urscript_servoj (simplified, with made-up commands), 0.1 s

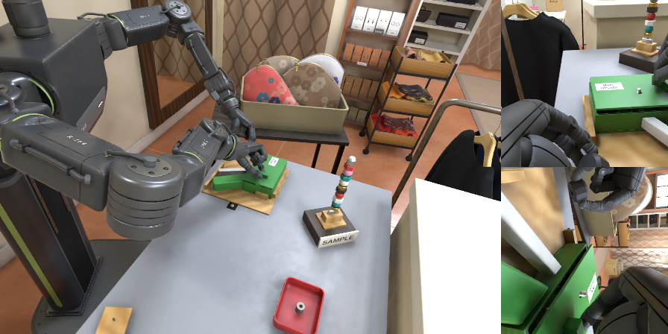R joints 89 36 -108 117 24 -54 30, 544 -51 60, 61 -26 -75, 42 91 2, 1, tips 13 31 104, 13 51 105, 6 38 53, -8 36 47, -18 35 43. L joints 99 54 -125 114 47 -15 95, 497 103 39, -11 -61 -78, -98 17 1, 18, tips 13 -24 104, 20 -55 105, 5 -54 105, -8 -36 47, -18 -35 43. Torso joints 657. Base. Camera 439 -676 585, 9 77 -63, 100 -6 8
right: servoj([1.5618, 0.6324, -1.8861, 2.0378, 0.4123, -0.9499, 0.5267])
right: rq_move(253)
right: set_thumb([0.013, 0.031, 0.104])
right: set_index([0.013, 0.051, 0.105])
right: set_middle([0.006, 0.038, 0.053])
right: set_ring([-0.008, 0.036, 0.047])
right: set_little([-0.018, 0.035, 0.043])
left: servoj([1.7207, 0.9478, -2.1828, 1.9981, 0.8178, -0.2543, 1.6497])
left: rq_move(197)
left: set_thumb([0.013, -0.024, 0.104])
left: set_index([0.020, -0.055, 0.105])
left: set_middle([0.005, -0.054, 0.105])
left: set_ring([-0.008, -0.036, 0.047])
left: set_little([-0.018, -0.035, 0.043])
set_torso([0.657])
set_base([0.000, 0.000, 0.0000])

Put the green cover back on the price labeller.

right: servoj([1.5593, 0.6228, -1.8960, 2.0283, 0.4168, -0.9490, 0.5121])
right: rq_move(255)
right: set_thumb([0.015, 0.043, 0.100])
right: set_index([0.015, 0.039, 0.101])
left: rq_move(245)
left: set_thumb([0.014, -0.035, 0.101])
left: set_index([0.019, -0.048, 0.103])
left: set_middle([0.005, -0.051, 0.104])
left: set_little([-0.018, -0.034, 0.043])
